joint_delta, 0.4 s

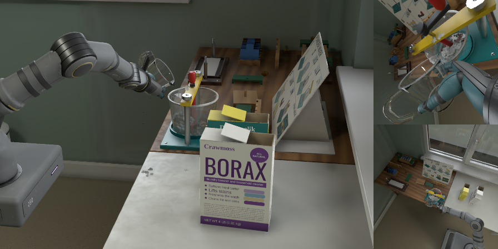R joints -18 56 51 91 23 -5 65, 351 564 178, -24 97 -4, 60 12 -79, 81, tips 11 -11 103, 18 84 105, 3 81 106. Torso joints 540. Base. Camera 744 -1123 821, -15 89 -42, 99 16 -1

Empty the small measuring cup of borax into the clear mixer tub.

R410452420560449327458485t504544502i499472501m501476496 B500500500
